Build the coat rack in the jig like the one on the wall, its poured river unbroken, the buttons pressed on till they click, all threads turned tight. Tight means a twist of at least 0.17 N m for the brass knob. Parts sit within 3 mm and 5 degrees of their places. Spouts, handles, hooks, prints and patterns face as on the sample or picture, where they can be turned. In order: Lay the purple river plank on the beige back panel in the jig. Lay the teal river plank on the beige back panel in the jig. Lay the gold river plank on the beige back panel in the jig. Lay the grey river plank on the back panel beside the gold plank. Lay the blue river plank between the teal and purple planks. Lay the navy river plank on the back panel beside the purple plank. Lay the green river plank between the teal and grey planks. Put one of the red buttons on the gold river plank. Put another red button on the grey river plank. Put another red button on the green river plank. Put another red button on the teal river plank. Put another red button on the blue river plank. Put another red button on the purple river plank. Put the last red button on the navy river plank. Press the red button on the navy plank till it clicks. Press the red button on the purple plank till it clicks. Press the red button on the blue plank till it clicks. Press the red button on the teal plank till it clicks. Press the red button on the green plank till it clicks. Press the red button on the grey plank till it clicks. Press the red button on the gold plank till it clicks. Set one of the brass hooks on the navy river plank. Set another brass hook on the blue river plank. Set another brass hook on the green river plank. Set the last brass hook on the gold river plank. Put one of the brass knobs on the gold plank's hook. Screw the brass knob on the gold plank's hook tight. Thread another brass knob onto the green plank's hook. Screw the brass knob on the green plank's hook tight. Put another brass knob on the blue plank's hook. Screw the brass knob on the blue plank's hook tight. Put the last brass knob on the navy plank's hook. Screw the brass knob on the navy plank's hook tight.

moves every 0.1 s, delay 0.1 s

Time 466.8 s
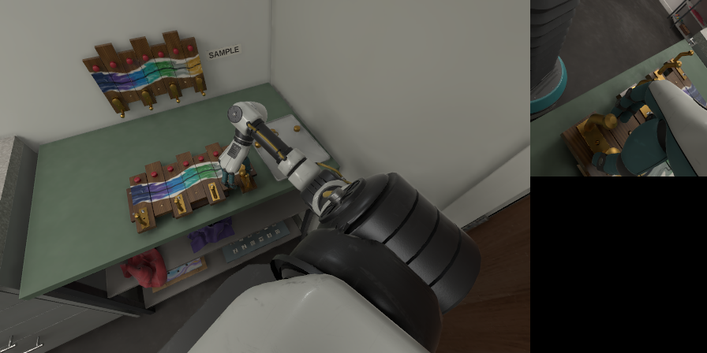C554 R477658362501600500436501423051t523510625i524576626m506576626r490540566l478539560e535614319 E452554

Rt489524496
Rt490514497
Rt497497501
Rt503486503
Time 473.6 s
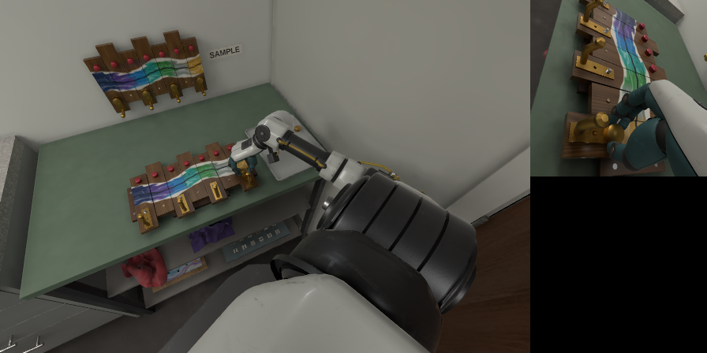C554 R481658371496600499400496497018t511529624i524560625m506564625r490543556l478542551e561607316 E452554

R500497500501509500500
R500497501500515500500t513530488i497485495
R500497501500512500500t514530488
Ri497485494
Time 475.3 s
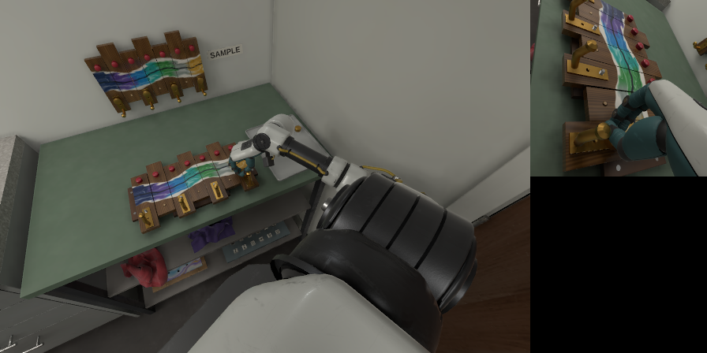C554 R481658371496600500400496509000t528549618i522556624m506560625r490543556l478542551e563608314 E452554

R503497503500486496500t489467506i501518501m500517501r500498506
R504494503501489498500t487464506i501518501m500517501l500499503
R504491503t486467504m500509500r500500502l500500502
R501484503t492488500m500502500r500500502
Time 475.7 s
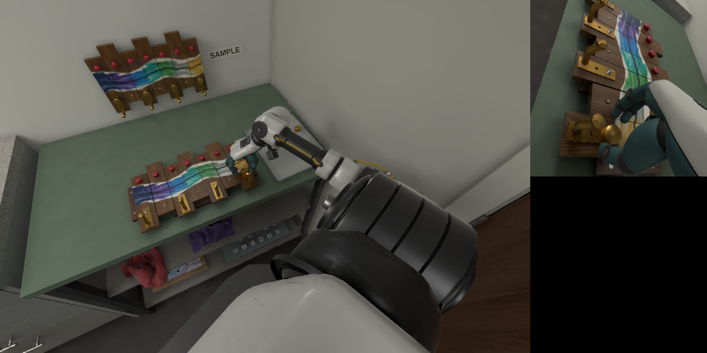C554 R482656372500600500400500492044t518517624i524576626m506577625r490541562l478539556e559608317 E452554

R500476508500503499500t498501500r500500502l500500502
R502476519501508499500t501506500r500500502
R507485535502515500500t502505500r500500502l500500502
R513496547502519500500l501500501
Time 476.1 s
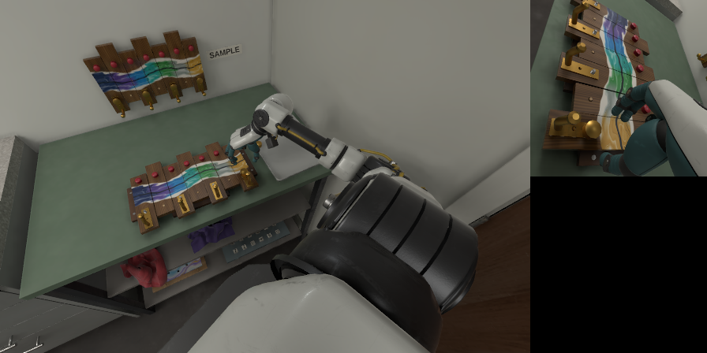C554 R483647380500600501400500503048t515514624i524578626m506578625r490541565l478539559e560602322 E452554

R518502552502522500500r500499501
R521504550503522499500
R525505548504523499500
R528504545504523499500
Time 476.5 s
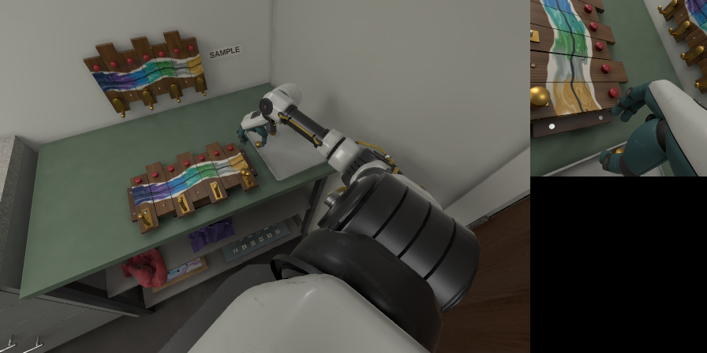C554 R490649399501600503405500530048t515515624i524578626m506578625r490540566l479539559e557601324 E452554

R532504543503524498500
R536504541503524498500
R539505537503524498500
R543505533503523498500
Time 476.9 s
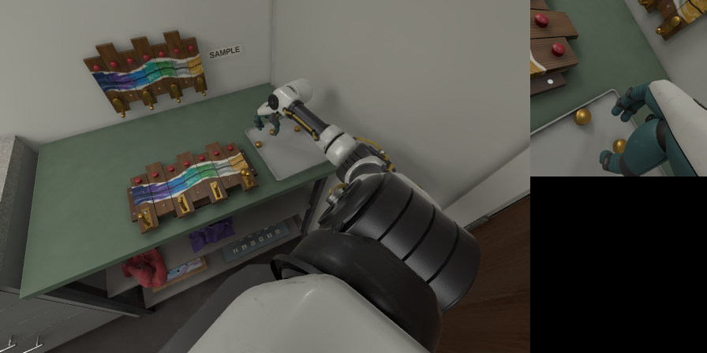C554 R507652419505600506423500564048t515515624i524578626m506578625r490540566l479539559e553600328 E452554

R545505530503523497500
R546504526502522497500
R542504520502519497500
R536502515502516498500
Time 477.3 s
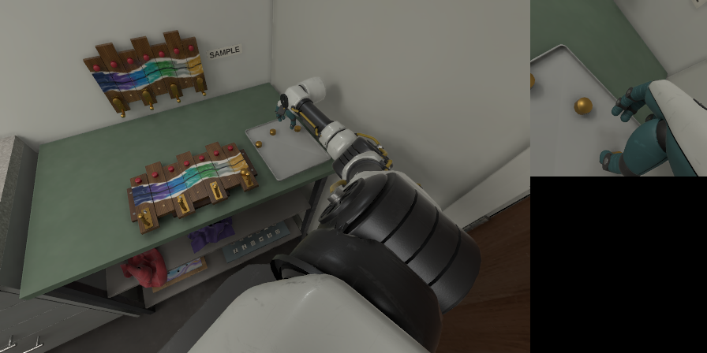C554 R523654430510599506444500583048t515515624i524578626m506578625r490540566l479539559e552598329 E452554

R527502509501512498500
R518500505501507499500
R508499501501503499500
hold
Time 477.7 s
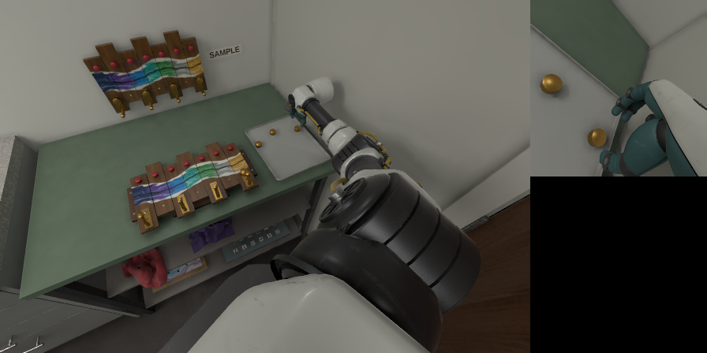C554 R533655434512599506457500590048t515515624i524578626m506578625r490540566l479539559e551597331 E452554

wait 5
R499498498
hold
hold
hold
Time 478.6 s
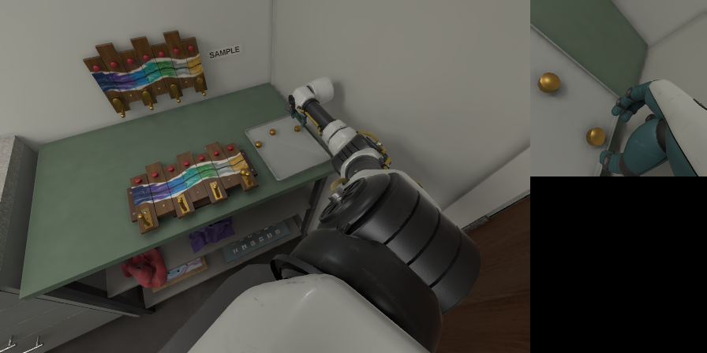C554 R533655434513599506457500590048t515515624i524578626m506578625r490540566l479539559e551597331 E452554

R500506498t500505500i500495500m500495500
R500514498
R499518497i500495500m500495500
R499516498500500500500t500504500i500494500m500495500
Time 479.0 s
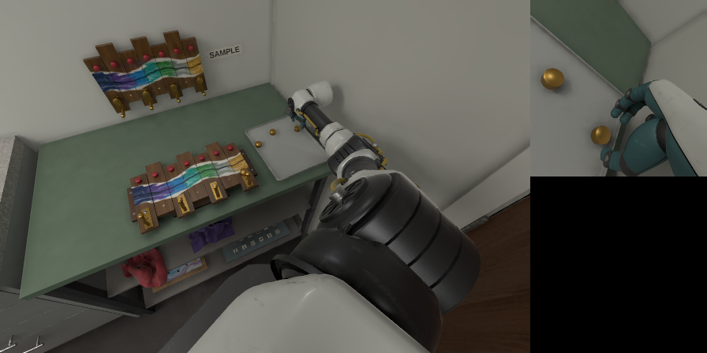C554 R534659434513599506457500590039t515519624i524574626m506573625r490540566l479539559e549598331 E452554

R499513498i500494500m500495500
R499508498t500503500i500494500m500495500
Rt500503500i500494500m500495500
R500499498t500504500i500494500m500495500
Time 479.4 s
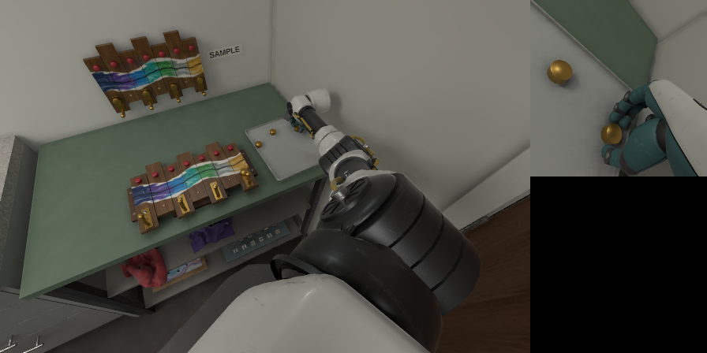C554 R533665434513599506457500590028t515523624i524566626m506567625r490540566l479539559e544599331 E452554

Rt500504500i500494500m500495500
Rt500504500i500494500m500495500
Rt500499500i500499499m500497499
Rt500505499i499497499
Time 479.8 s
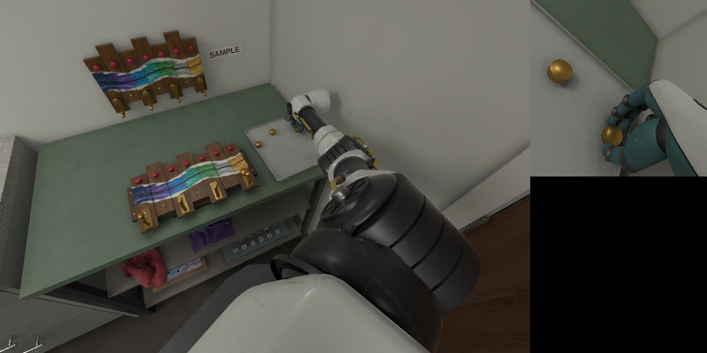C554 R533665434513599506457500590022t515524625i524561626m506562626r490540566l479539559e544599332 E452554

Rt501510498i499496498m500497498r500500498l500500498
Rt501514497i499494498m500496498r500500497
Rt501512497r500500497l501500497
Rt501512497i499493498m500495498r500500497
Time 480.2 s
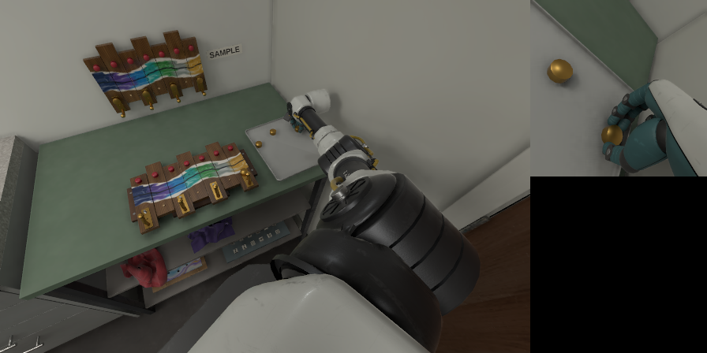C554 R533665434513599506457500590020t515526624i524561625m506562625r490540563l479539556e544599332 E452554

Rr500500497l501501498
Rr500500497l500500498
hold
R500497498r500501497l500500498
hold
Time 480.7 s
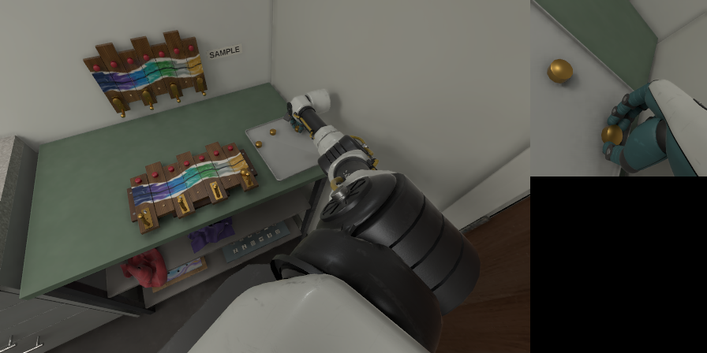C554 R533665434513599506457500590020t516526624i524561625m506562625r490540560l479540554e544599332 E452554

hold
R500495497r500501498l500501498
R498493497
R491486495500498500500
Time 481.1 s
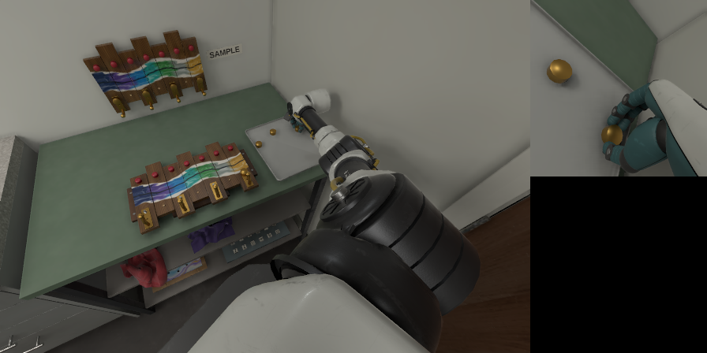C554 R534664434513599506457500590020t516526624i524561625m506562625r490541557l478541552e545599331 E452554

R482479491500496500500r499501499l500501499
R469480484500493500500
R459486479500490500500
R456490474500489500500
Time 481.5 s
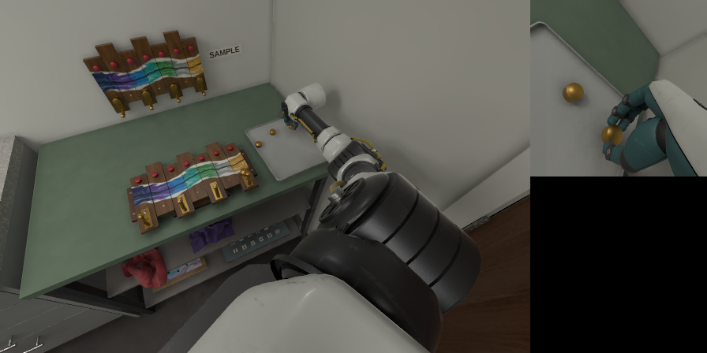C554 R522658429512599507448500586020t516526624i524561625m506562625r490542556l478542551e549601328 E452554

R456490471500488500500
R459490468500488501500
R462490465500487501500
R465490461500487501500
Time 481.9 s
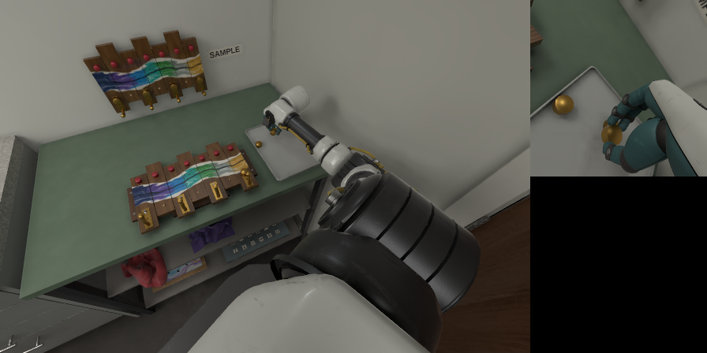C554 R505654416510599510434500575020t516526624i524561625m506562625r490542556l478542551e553605323 E452554

R468490458500487500500
R473490456500488500500
R476491454499488501500
R480491452499487501500
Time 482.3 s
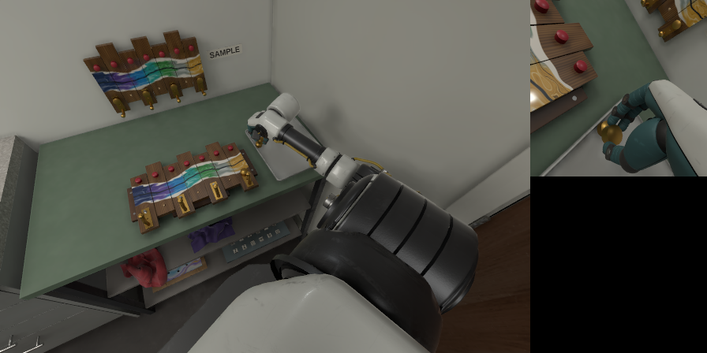C554 R494651401509599512423499564020t516526624i524561625m506562625r490542556l478542551e557607318 E452554

R484491451499488500500
R488492454500490500500
R492493460500491500500
R495494469499493500500
